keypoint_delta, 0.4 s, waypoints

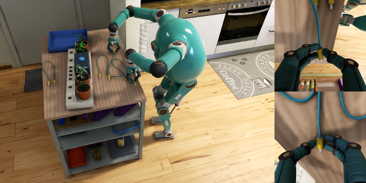R -171 1269 1787, -1 100 8, -100 -2 8, 18, tips 0 -18 145, 12 17 146, -12 17 146. L 2 1207 1342, 10 99 1, 93 -10 35, 5, tips 0 12 144, 12 -10 146, -12 -11 147. Base. Camera 1293, 2 70 71, 100 -2 0

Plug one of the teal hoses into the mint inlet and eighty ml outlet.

R500506500504500500495499501t500498501i500501500m500502500 L500500500495500498505499502t500470481i500524488m500526486 B500500500
